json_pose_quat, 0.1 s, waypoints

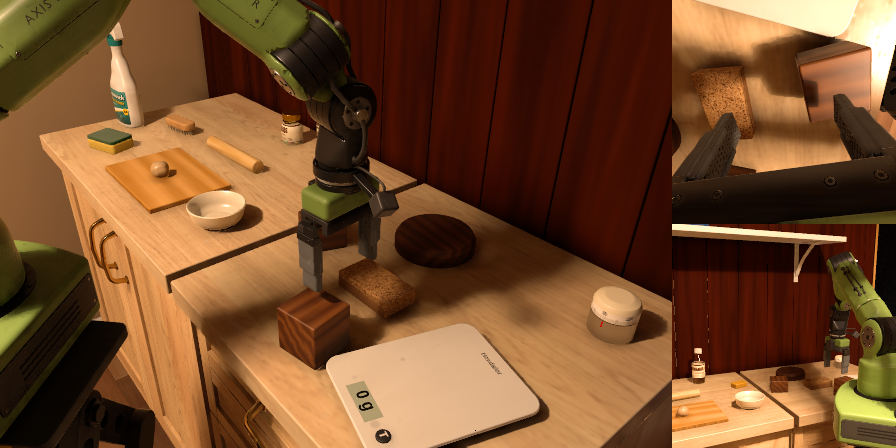R 209 -399 975, 1 0 -100, -78 63 -1, 94. Camera -426 -474 1408, 86 11 -50, 12 -99 0
{"arm": {"position": [0.209, -0.399, 0.975], "rotation": [0.005, -0.433, 0.901, -0.002], "gripper": 0.094}}

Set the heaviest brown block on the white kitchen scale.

{"arm": {"position": [0.159, -0.367, 0.992], "rotation": [0.001, -0.464, 0.886, 0.001]}}
